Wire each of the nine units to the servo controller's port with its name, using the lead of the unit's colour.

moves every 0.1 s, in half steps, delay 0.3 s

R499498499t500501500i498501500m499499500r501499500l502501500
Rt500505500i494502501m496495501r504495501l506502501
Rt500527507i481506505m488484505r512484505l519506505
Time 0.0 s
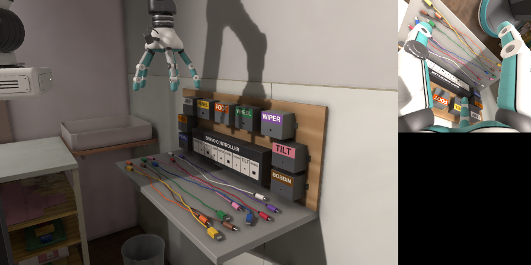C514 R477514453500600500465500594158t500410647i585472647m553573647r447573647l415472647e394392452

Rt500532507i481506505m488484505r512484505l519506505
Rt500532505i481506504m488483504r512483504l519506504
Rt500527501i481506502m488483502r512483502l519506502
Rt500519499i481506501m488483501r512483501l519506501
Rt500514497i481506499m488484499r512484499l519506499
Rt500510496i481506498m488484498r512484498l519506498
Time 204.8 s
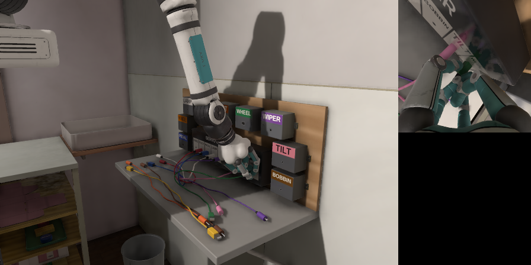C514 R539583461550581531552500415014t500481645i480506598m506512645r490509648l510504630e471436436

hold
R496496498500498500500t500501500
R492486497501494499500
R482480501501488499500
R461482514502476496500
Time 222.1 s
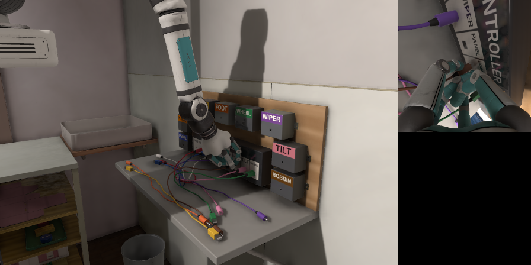C514 R526585481549581533573482434016t500481648i480506598m508513645r491510646l510503630e467437450

Rt500501498m508505503r497503500
Rt500503499m509504503
Rm510504503
hold
Rm510504503
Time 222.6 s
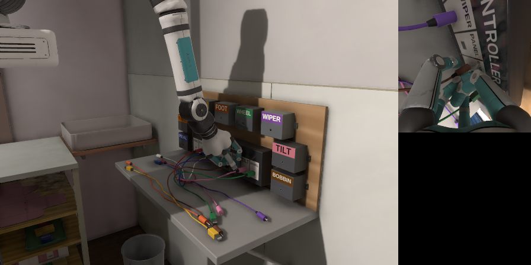C514 R526585481549581533573482434022t500478647i480506598m509513645r488515646l510503630e467437450

hold
Rt500499501
R504496502500500500500m508504503
R501498499506510503500m508505503
R499500499511520506500m507505503
R497504497512526508500m505507503
R496504496514526509500m502508503
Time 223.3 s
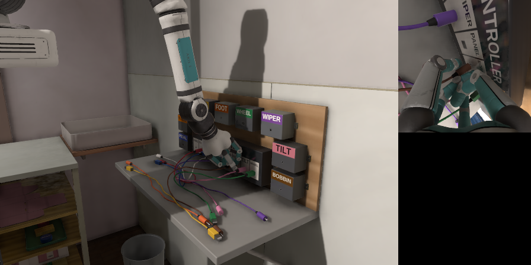C514 R526585481549581532571484432024t500478648i480506598m512513645r488516646l510503630e467437450

R493504495514526509500m499507502
R490504495514524509500t500501500m496502500
R492504497508514506500t500504499m497497499r500500501
Rt500505499
Rm499496499
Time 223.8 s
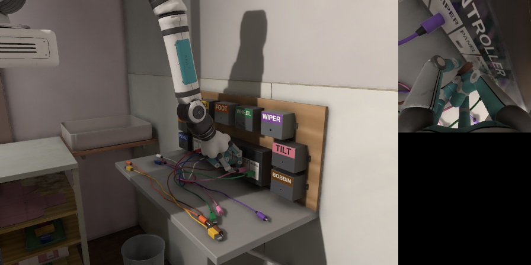C514 R525586480550581531555497417029t500478648i480506598m514521648r488516646l510503630e467437451

Rt500503499
Rt500505500m498497500r503497500
Rt500512494m498497500r505494496
Rt500514491m498497500r505494496
Rt500515490m498497500r505494496
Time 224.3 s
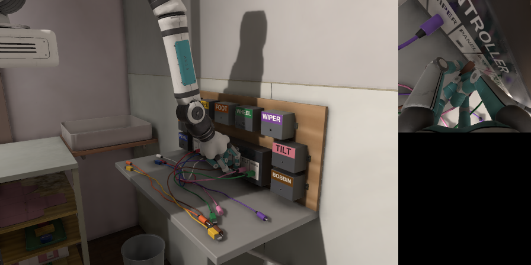C514 R525587480550581531552500415023t500483647i480506598m512517647r488516647l510503630e467438451

Rt500514490m499496500r504493496
Rt500514490l498499502
Rm500495500l498498502
Rt500512494l497497503
R499496496t500512494m501494499l496497503
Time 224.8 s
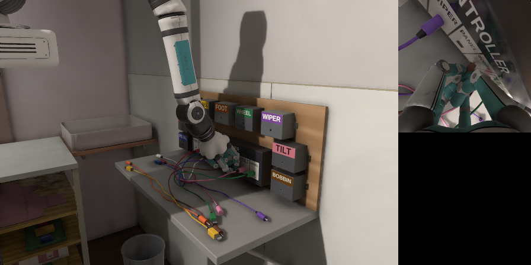C514 R525587480550581531552500415014t500491644i480506598m510516649r491514645l510504629e467438451

hold
hold
R500498497
R500498500l501503500
R500496503l502505499
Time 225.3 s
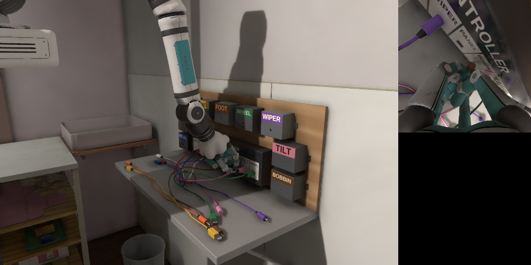C514 R525587480550581531552500415014t500491645i480506598m510515650r490513646l508501630e467438451

R501494507l503506499
R505494509
R508494509m501493498l500499500
R512494510t500510494m502492498r506492495l499496500
R515494511
R516494512
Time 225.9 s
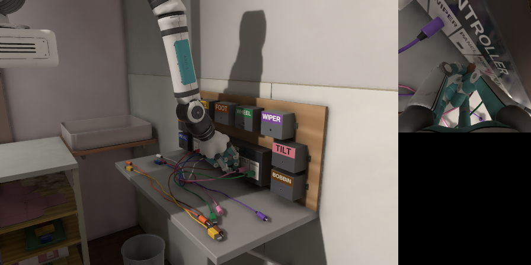C514 R525587481550581530552500414014t500492644i480506598m509517650r489514646l510506630e467438452

R518494514
hold
R517494509l500501500
hold
hold
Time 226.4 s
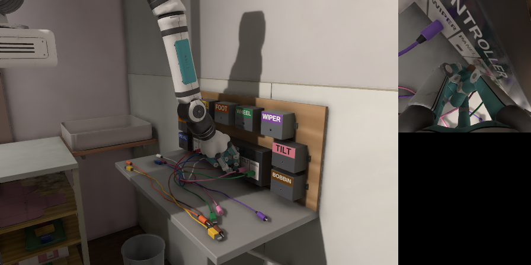C514 R525587482549582530552500414014t500493644i480506598m507518649r487514646l509502630e467438453

Rt500517488m494483491r509492496
Rt500518488r511490494
hold
Rm496482492r511489493
hold
Rm497481492
